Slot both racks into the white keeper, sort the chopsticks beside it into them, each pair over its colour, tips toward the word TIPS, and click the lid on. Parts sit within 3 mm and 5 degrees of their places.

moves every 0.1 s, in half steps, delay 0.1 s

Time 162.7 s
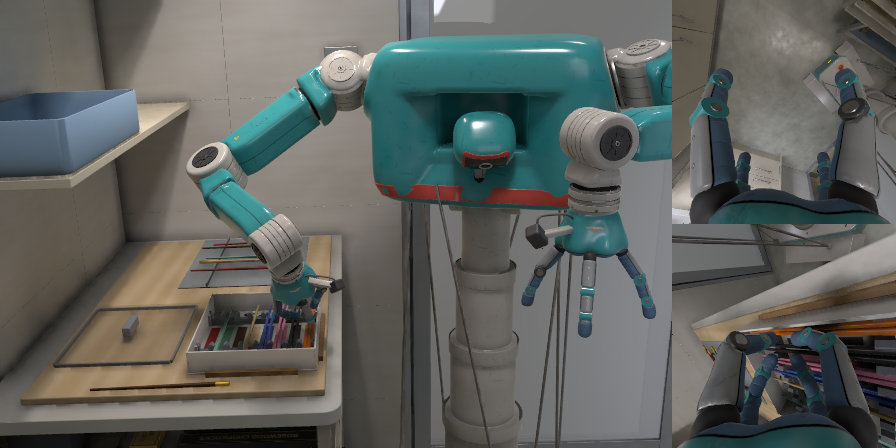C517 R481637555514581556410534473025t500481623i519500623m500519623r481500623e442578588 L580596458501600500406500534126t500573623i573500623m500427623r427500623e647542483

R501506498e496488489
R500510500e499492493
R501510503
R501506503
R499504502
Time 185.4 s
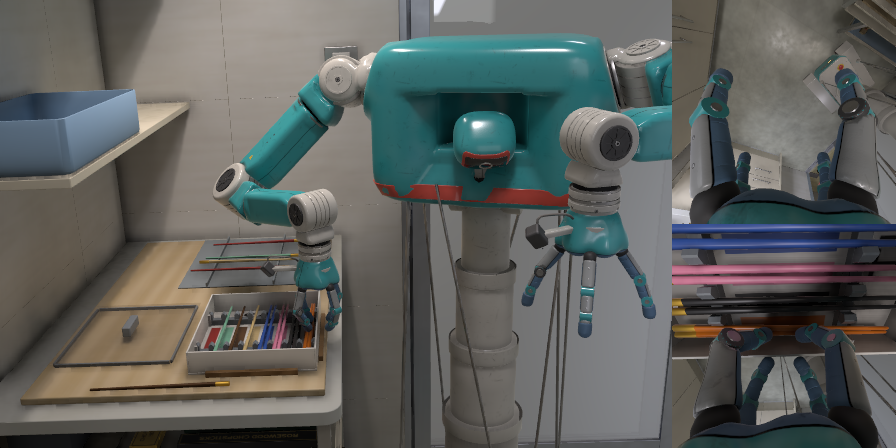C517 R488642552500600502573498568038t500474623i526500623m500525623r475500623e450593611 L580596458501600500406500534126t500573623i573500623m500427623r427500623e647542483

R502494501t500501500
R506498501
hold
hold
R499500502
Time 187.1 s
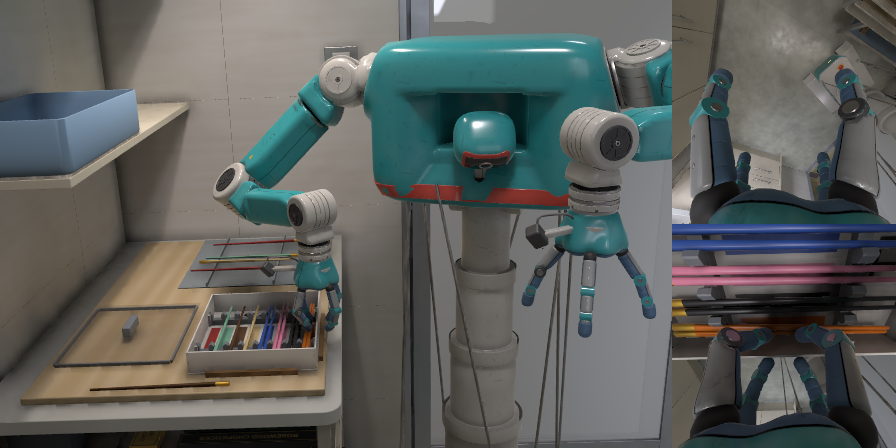C517 R488642552500600502573499568038t500474623i526500623m500525623r475500623e450593611 L580596458501600500406500534126t500573623i573500623m500427623r427500623e647542483

hold
hold
hold
R499498502
hold
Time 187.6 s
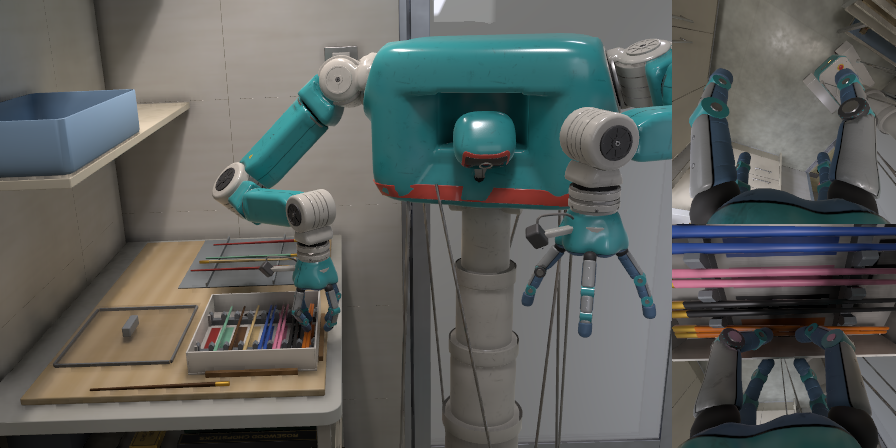C517 R488642552500600502573499568038t500475623i526500623m500525623r475500623e450593611 L580596458501600500406500534126t500573623i573500623m500427623r427500623e647542483

R499496502
R499494502
R499492502
R500490500
R500482500
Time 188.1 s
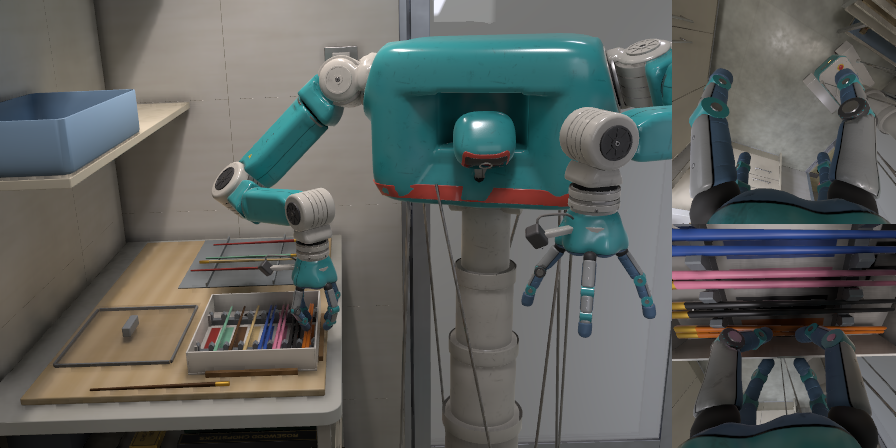C517 R487641552500600502573498568038t500474624i526500623m500525623r475500623e449592611 L580596458501600500406500534126t500573623i573500623m500427623r427500623e647542483

R501472503e487486490
R501472503e481478488
R499478502e483480488
Re492488494
R502494501
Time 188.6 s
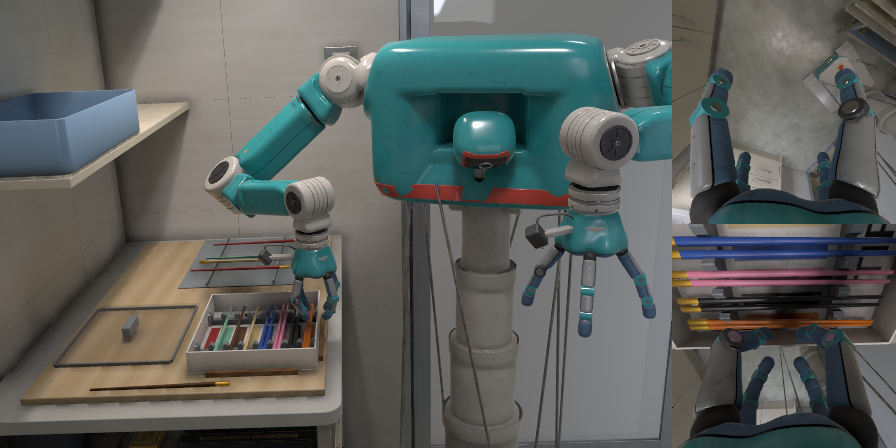C517 R487636552500600502573499568038t500474624i526500623m500525623r475500623e446589609 L580596458501600500406500534126t500573623i573500623m500427623r427500623e647542483

hold
hold
R498484506500502500500t500505499i496500500m500496500r504500500
R492472514500506500500t500506499i495500500
R481470533500514500500t500506500m500496500r505500500
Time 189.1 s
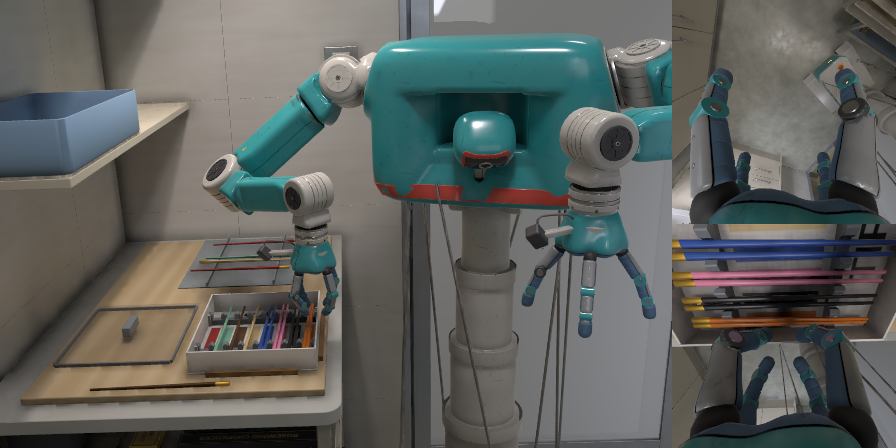C517 R487632553500600502575498567033t500477623i523500623m500523623r477500623e445587610 L580596458501600500406500534126t500573623i573500623m500427623r427500623e647542483

R470472550500522500500t500505500i495500500m500495500r505500500
R460482563500526500500t500504500i495500500r505500500
R453492569500530500500m500495500
R448498569498532499500t500503499i495500498m500495498r505500498
R447500567498532499500t500501500i499500500m500498500r501500500
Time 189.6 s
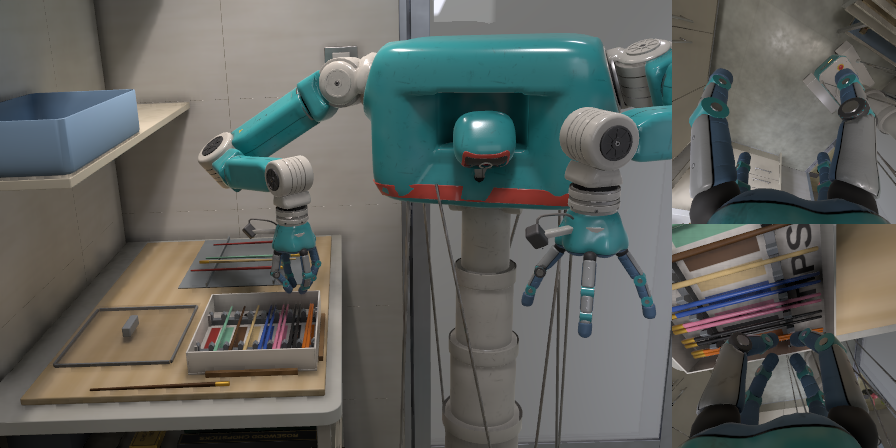C517 R476629569501600501589499546021t500483623i517500623m500517623r483500623e440576631 L580596458501600500406500534126t500573623i573500623m500427623r427500623e647542483

R445500566500532500500t500503499i495500498m500496498r504500498
R447498567499530502500t500505498i492500497m500492497r508500497
R451498568499530502500t500499501i501500501m500501501r499500501
R455498570500532500500
R458498571500532500500
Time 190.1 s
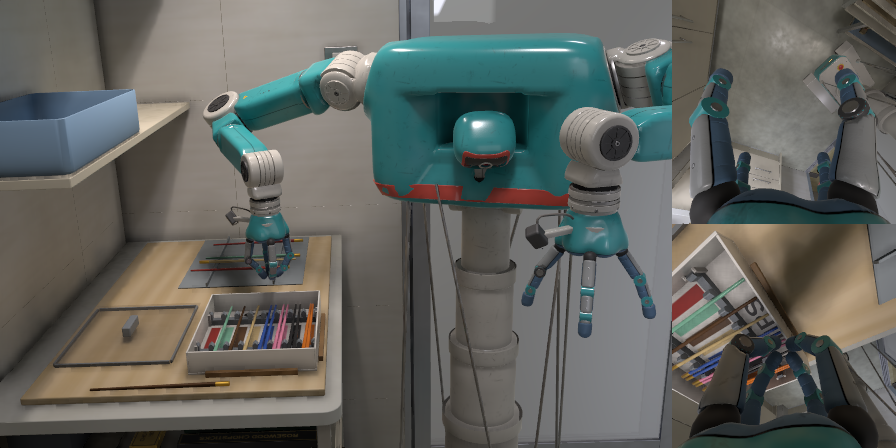C517 R462629587500600500598500518016t500485623i514500622m500514622r486500622e442556654 L580596458501600500406500534126t500573623i573500623m500427623r427500623e647542483

R463500571500532500500
R465500572500532500500
R466500573499532502500
R468498573499532502500e566490570
R471498572502532501500e576512570
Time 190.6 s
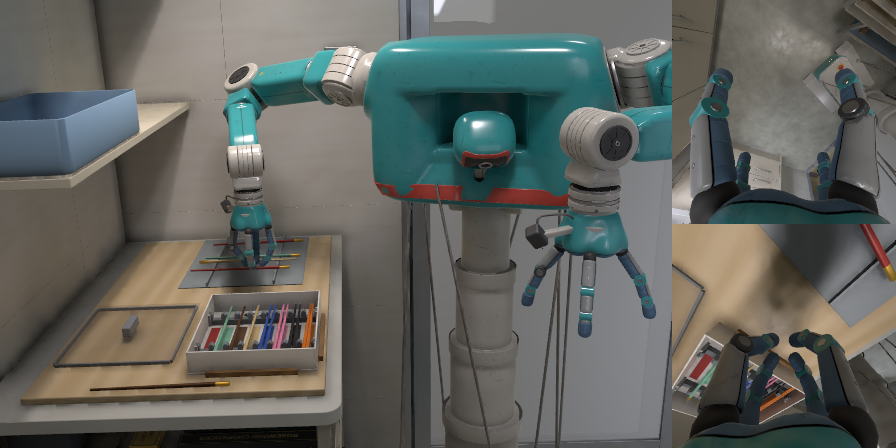C517 R453629604500600499600500491020t500483623i517500623m500517623r483500623e451546669 L580596458501600500406500534126t500573623i573500623m500427623r427500623e647542483

R475498572502530501500e586528563
R479498574500530500500e596534559
R483498573500532500500e599538549
R487500575502532501500e597540538
R489500576502530501500e595538528
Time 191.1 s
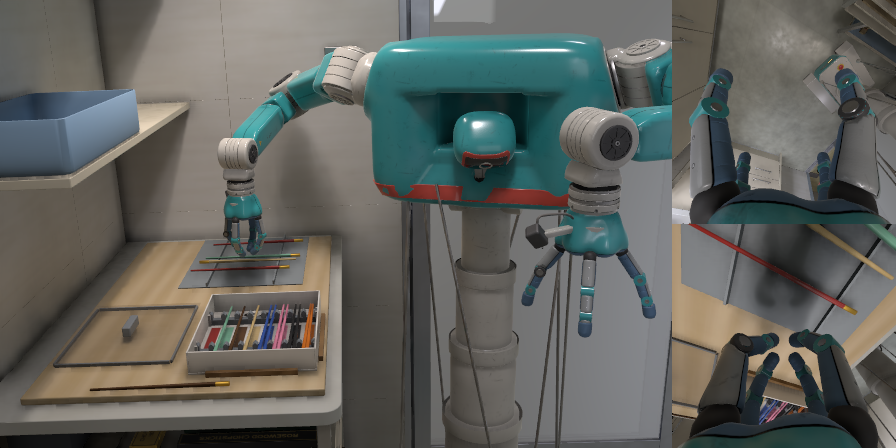C517 R447629627500600500591500460020t500483623i517500623m500517623r483500623e481555688 L580596458501600500406500534126t500573623i573500623m500427623r427500623e647542483

R489500576500530500500e592538518
R487502575500532500500e584542508
R485508574502532501500e573550497
R484526567502528501500e559560484
R482542557500524500500e545564476
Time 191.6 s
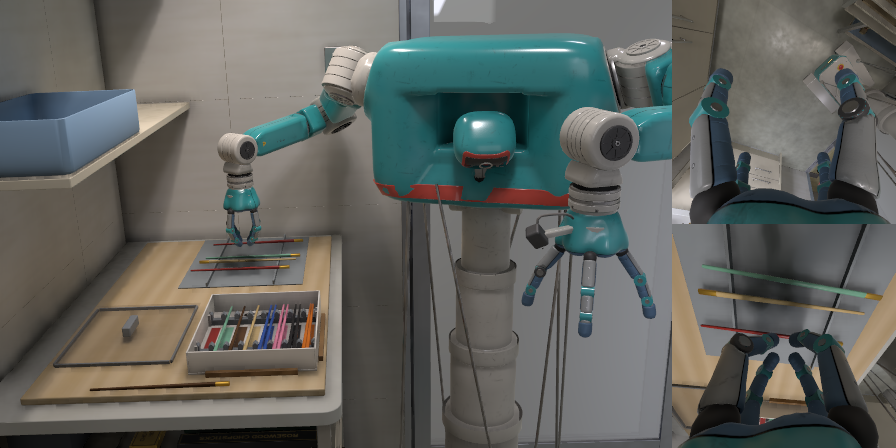C517 R444632647500600500576500435020t500483623i517500623m500517623r483500623e502568688 L580596458501600500406500534126t500573623i573500623m500427623r427500623e647542483

R486540538500516500500e527552477
R493526521502508501500e516534483
R499512508
hold
hold
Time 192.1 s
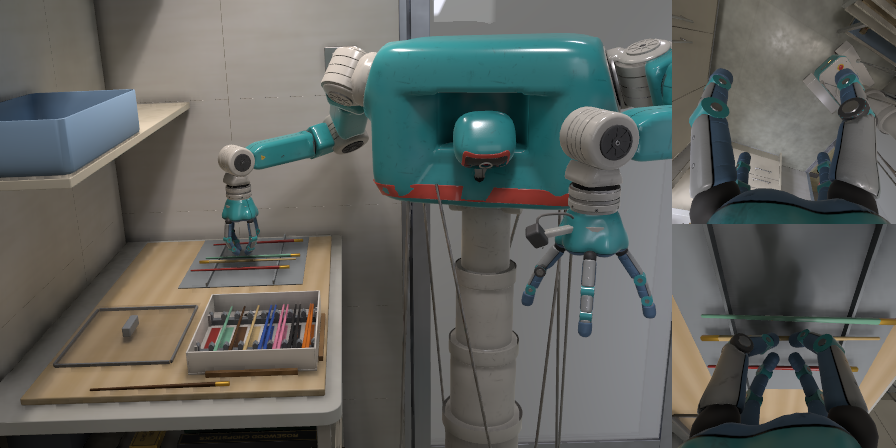C517 R442638653500600500571500429020t500483623i517500623m500517623r483500623e506576685 L580596458501600500406500534126t500573623i573500623m500427623r427500623e647542483

hold
hold
hold
R498498499
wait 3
R502508501500502500500e505512493
R502518501e510524487
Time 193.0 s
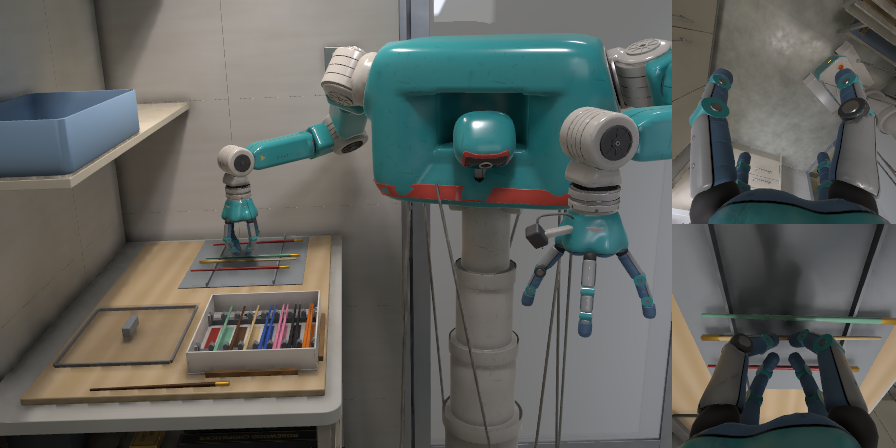C517 R442639652500600500571500429020t500483623i517500623m500517623r483500623e506577684 L580596458501600500406500534126t500573623i573500623m500427623r427500623e647542483

R502522501500502500500e512528483
R500520500t500505500i495500500m500496500r504500500e509526484
R500512500t500506500m500495500r505500500
R500504500t500506500i494500500m500495500r505500500
Rt500506500i494500500m500494500r506500500
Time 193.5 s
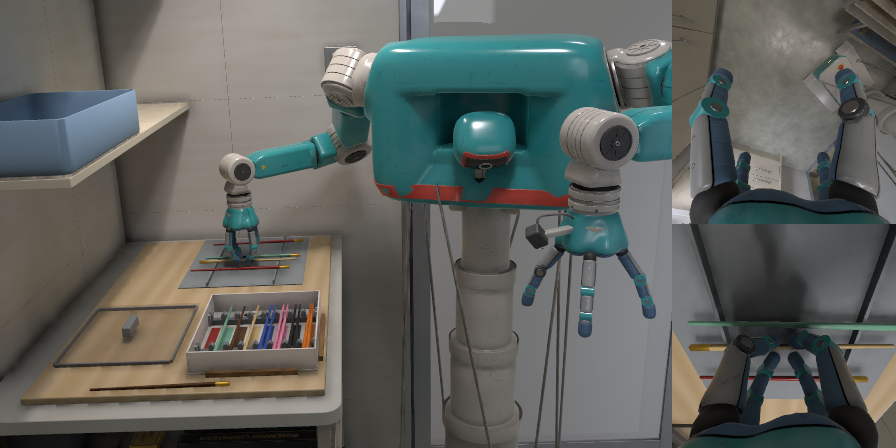C517 R442644652500600500570500428013t500488624i513500624m500514623r486500623e508582681 L580596458501600500406500534126t500573623i573500623m500427623r427500623e647542483

Rt500506500i494500500m500495500r506500500
Rt500500499m500499499r501500499
Rt500504497i494500496m500494496r506500496
R500498500t500507495i491500494m500490494r510500494
R502488496m500492495
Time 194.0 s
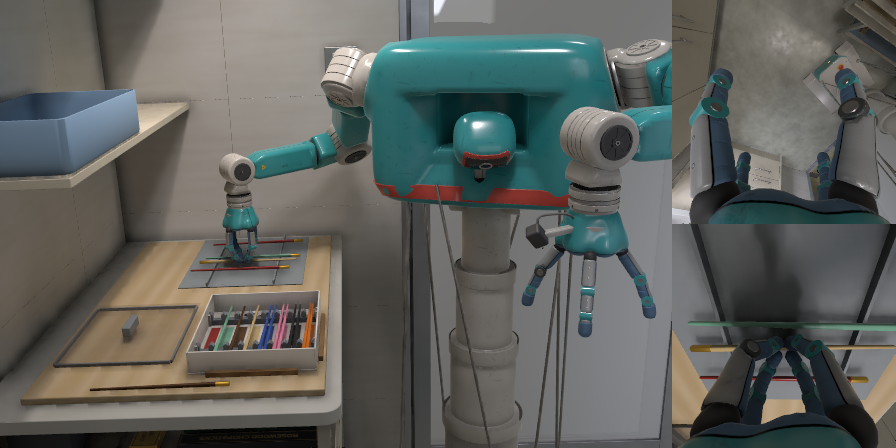C517 R442644652500600500570500428007t500490623i509500624m500511623r489500624e508581681 L580596458501600500406500534126t500573623i573500623m500427623r427500623e647542483

R502472490500496500500i492500495m500492496
R507448464500484500500t500506497i491500494m500491495r509500495
R512434433500470500500i489500494m500489495r510500495
R517448405499458502500t500507496i488500493m500488494r512500494
R520470389498450499500
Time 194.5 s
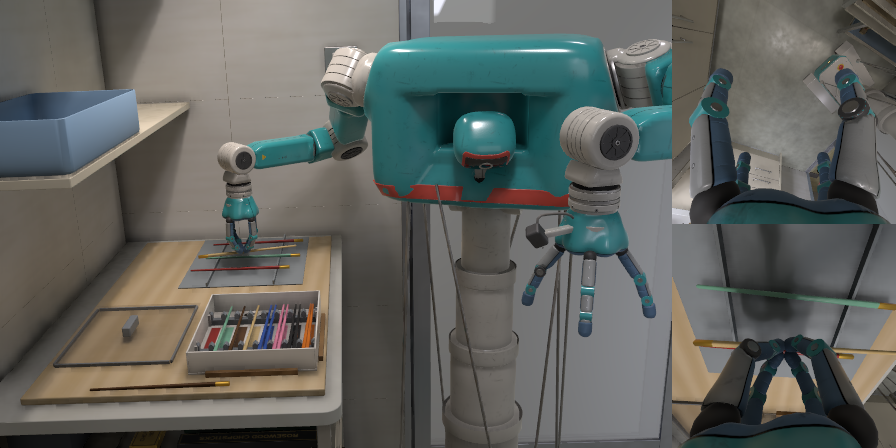C517 R444633642500600500580501440004t500493622i509500623m500509622r491500623e502579683 L580596458501600500406500534126t500573623i573500623m500427623r427500623e647542483

R519486380498446499500
R520494378500446500500
R520496378500446500500e408522451
R521496381500446500500e393508445
R522498379498446499500e377492436
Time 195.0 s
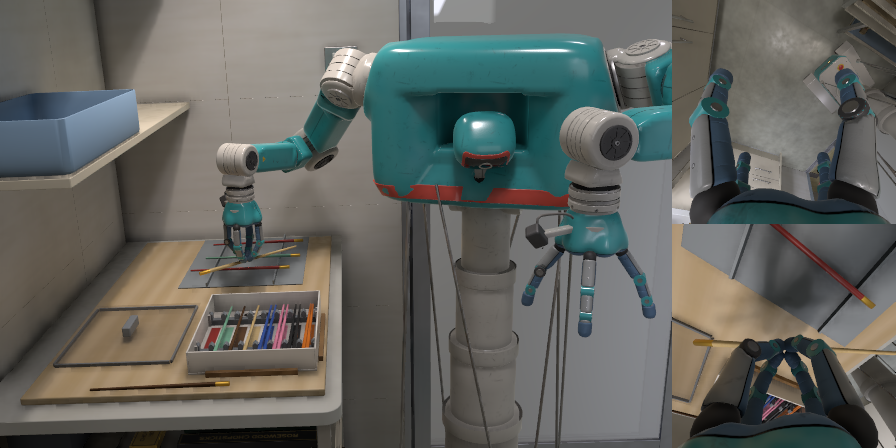C517 R448630612500600500598500481004t500493622i509500623m500509623r491500623e484584675 L580596458500600500406500534126t500573623i573500623m500427623r427500623e648542483

R522498379498446499500e383496419
R521498381500446500500e404510400
R523496381500446500500e410502387
R522496379500446500500e422502379
R520498382500448500500
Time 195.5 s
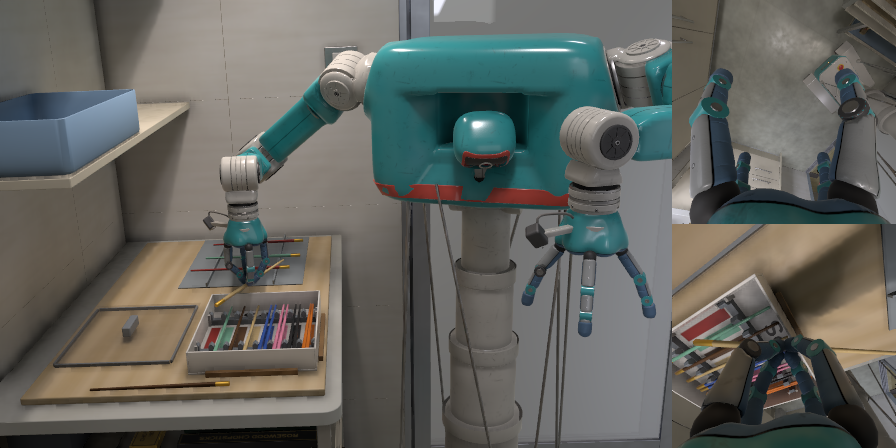C517 R454630579499600500595500532004t500493622i509500623m500509623r491500623e454584650 L580596458500600500406500534126t500573623i573500623m500427623r427500623e648542483

R518500388498450499500
R517502401498456499500
R513504434500470500500
R509506465500484500500
R503504488498494499500
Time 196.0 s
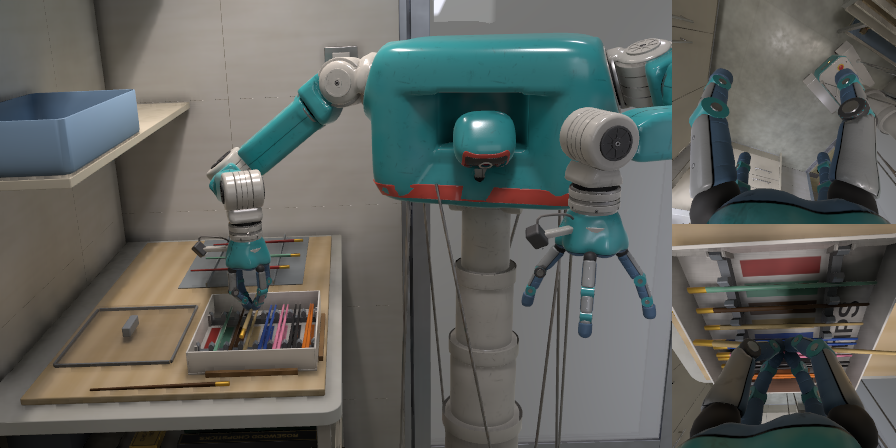C517 R458632551500600501573499568004t500493622i509500623m500509623r491500623e445587621 L580596458501600500406500534126t500573623i573500623m500427623r427500623e648542483

hold
hold
hold
R499504502493500501500
R500514504487500501500
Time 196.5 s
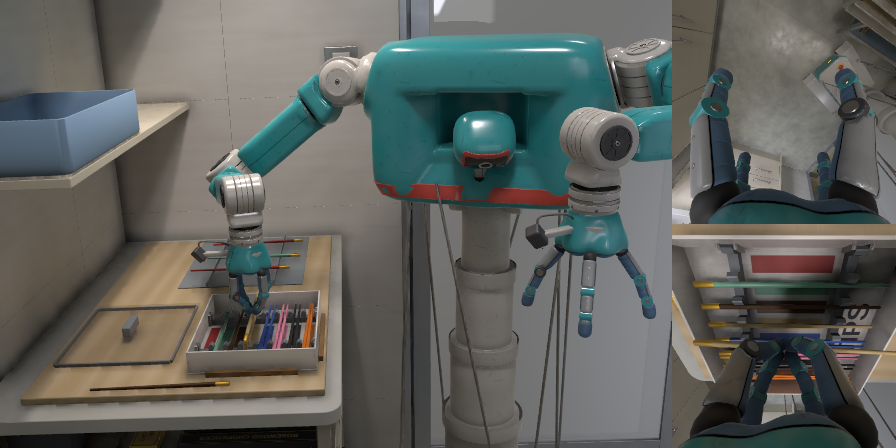C517 R458633549500600500572500570004t500493622i509500623m500509623r491500623e446587621 L580596458501600500406500534126t500573623i573500623m500427623r427500623e647542483

R500526504489500500500
R499534502494500499500
R500530500
R502518501m500488493r512500493
R501508503t500504497i492500495m500492495r508500495
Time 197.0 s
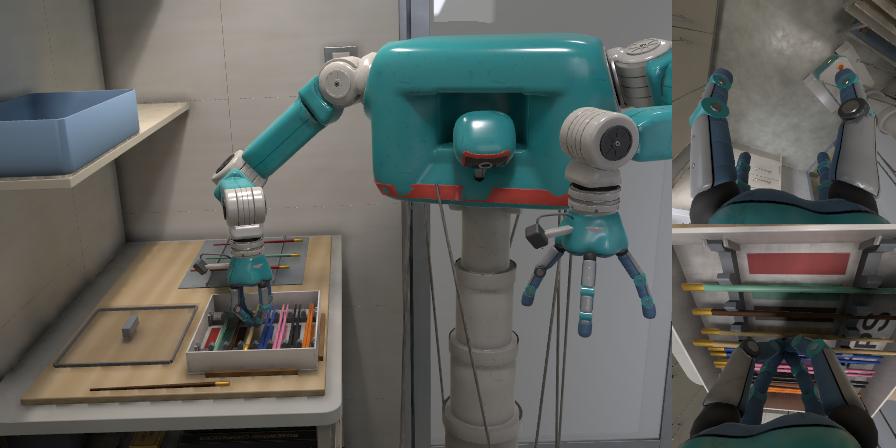C517 R458640550500600493571505570004t500493622i509500623m500509623r491500623e448589625 L580596458501600500406500534126t500573623i573500623m500427623r427500623e647542483

Rt500498499i499500498m500499498r501500498
Rt500494501i505500500m500504500r496500500
Rt500493502i506500501m500505501r495500501
Ri506500501r494500501
Ri503500501r497500501
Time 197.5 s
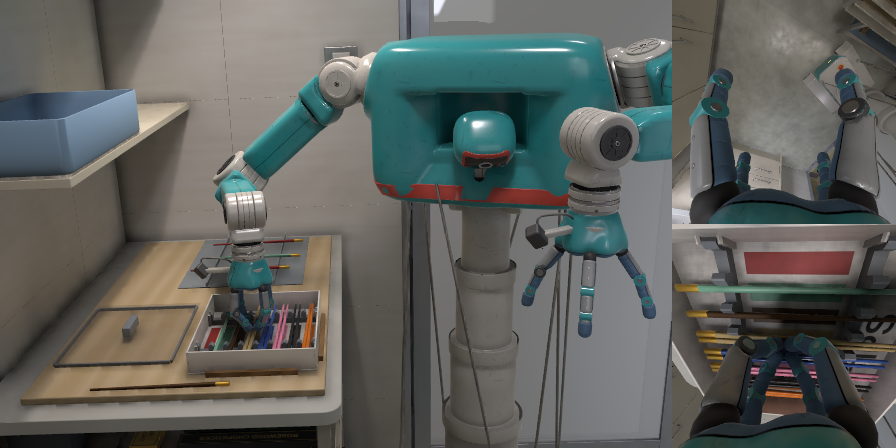C517 R458641550500600493571505570012t500487623i513500623m500513623r488500623e448589625 L580596458501600500406500534126t500573623i573500623m500427623r427500623e647542483

hold
hold
R499486506500498500500
R497472516500494500500t500498500i502500500m500503500r498500500
R492454544502482501500
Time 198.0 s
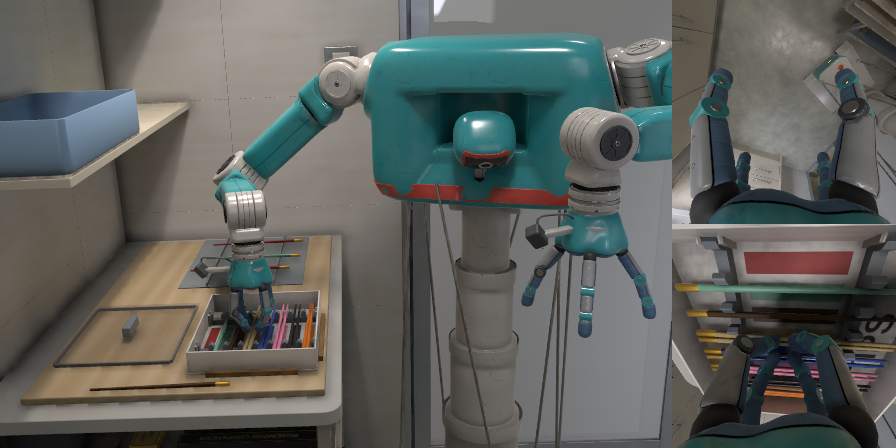C517 R458639551500600493571505571016t500485624i515500623m500514623r485500623e447588626 L580596458501600500406500534126t500573623i573500623m500427623r427500623e647542483

R484442572502472501500m500502500
R479456593504462502500e481430585
R475476607504456502500e494422600
R473490613504454502500e504414602
R473496613504454502500e514410598
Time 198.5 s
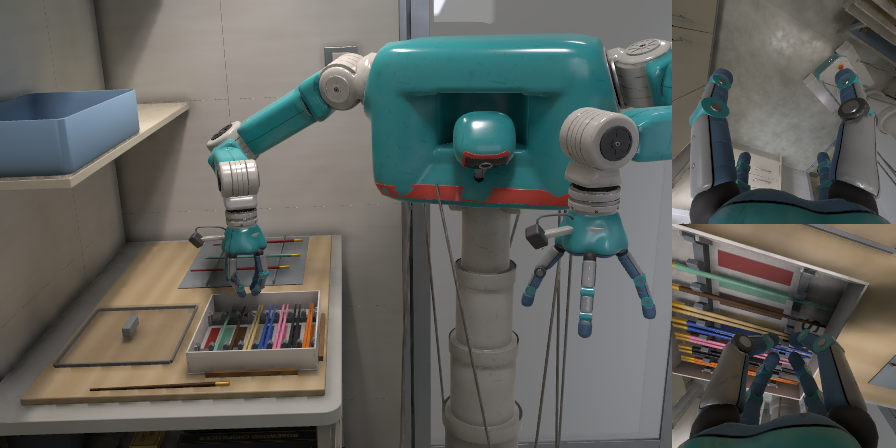C517 R453629573501600496545503589020t500483624i517500623m500517623r484500623e444568650 L580596458501600500406500534126t500573623i573500623m500427623r427500623e647542483

R478500612504454502500e524410591
R482500612504454502500e535418585
R486500614503454503500
R489498615503454503500e566446583
R492498614501452503500e591474587
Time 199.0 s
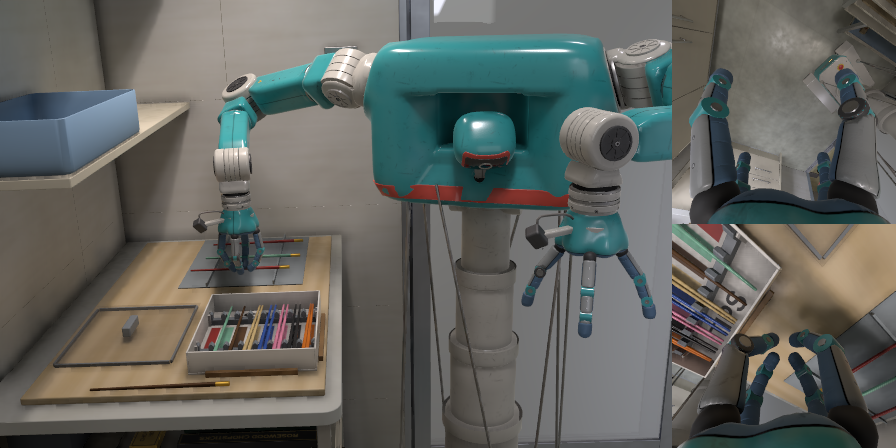C517 R448629600500600499507501600020t500483624i517500623m500517623r484500623e451550669 L580596458501600501406500534126t500573623i573500623m500427623r427500623e647542483

R495500613501454503500e610502583
R498500610501456503500e637536577
R501500603501456503500e650566556
R507502605502456501500e654576532
R509504611502454501500e646570511
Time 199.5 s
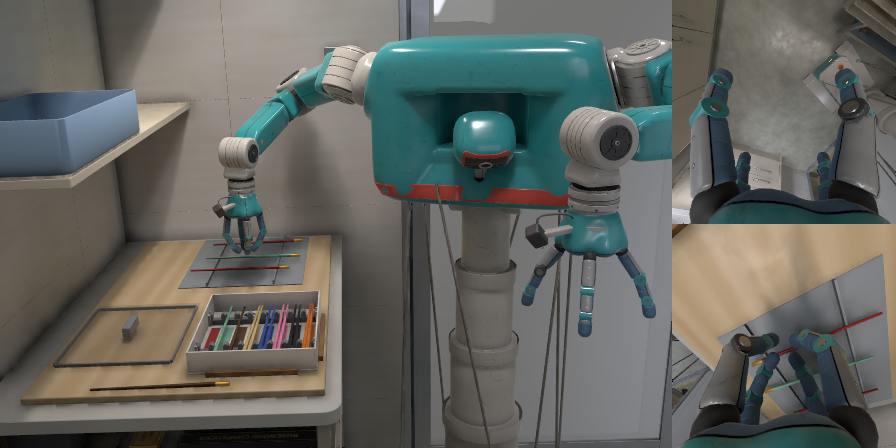C517 R447629633499600499462500592020t500483624i517500623m500517623r484500623e492558691 L580596458501600500406500534126t500573623i573500623m500427623r427500623e647542483

R509518606502456501500e616550498
R506538596502460501500e582534492
R502540571502468501500e553532488
R500530539500480500500e531534485
R500516515e516524489
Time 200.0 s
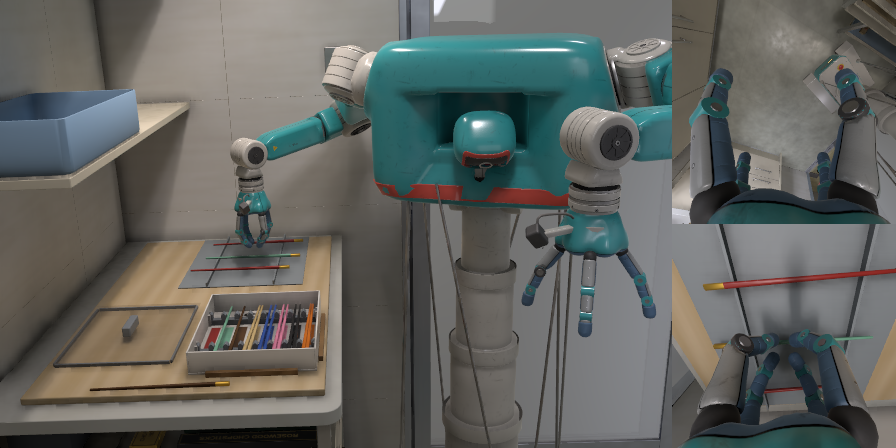C517 R449637658500600500433500574020t500483624i517500623m500517623r484500623e513569688 L580596458501600500406500534126t500573623i573500623m500427623r427500623e647542483

R500506504
hold
R500498500
hold
R502506501501498503500
